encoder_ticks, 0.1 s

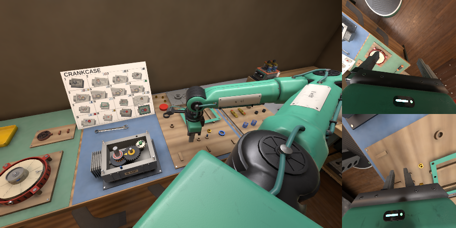R joints 93 100 -108 137 -102 80 -7, 321 -438 75, 0 0 -100, 71 -70 0, 26. L joints 152 54 -124 108 126 -99 46, 464 316 428, 0 0 -100, 0 100 0, 110. Torso joints 630. Base. Head -49 42. Camera 108 -63 597, 49 -55 -67, -75 -66 0
3112,3186,815,3609,891,2959,1967,26,3774,2668,633,3278,3486,927,2569,110,630,0,0,2048,1494,2530

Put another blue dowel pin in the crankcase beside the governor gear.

3095,3267,811,3566,885,2935,1772,26,3773,2668,632,3279,3486,928,2569,110,631,0,0,2048,1496,2530
